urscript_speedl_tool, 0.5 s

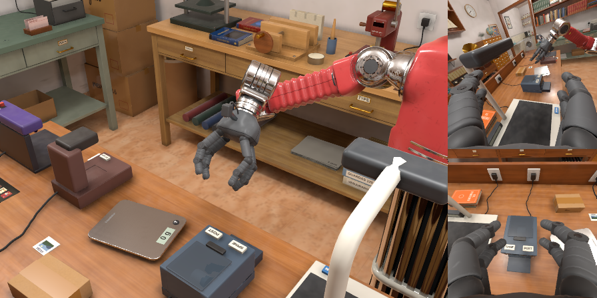R -15 558 758, -40 65 -65, -84 2 54, 66, tips 18 -44 147, 18 38 147, -18 38 147, -18 -38 147. L 394 439 571, -96 12 24, 27 31 91, 126, tips 18 74 147, 18 -74 147, -18 -74 147, -18 74 147. Camera 835, 0 54 84, 100 1 0

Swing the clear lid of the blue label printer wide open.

speedl(in_tool([-0.087, -0.022, 0.152, -0.12, -0.22, 0.08]), a=5) # right
rq_move(126) # right
set_thumb([0.000, 0.005, 0.000]) # right
set_index([0.000, 0.000, 0.000]) # right
set_middle([0.000, 0.000, 0.000]) # right
set_ring([0.000, 0.000, 0.000]) # right
speedl(in_tool([0.000, 0.000, 0.000, 0.00, 0.00, 0.00]), a=5) # left
rq_move(0) # left
set_thumb([0.000, 0.000, 0.000]) # left
set_index([0.000, 0.000, 0.000]) # left
set_middle([0.000, 0.000, 0.000]) # left
set_ring([0.000, 0.000, 0.000]) # left
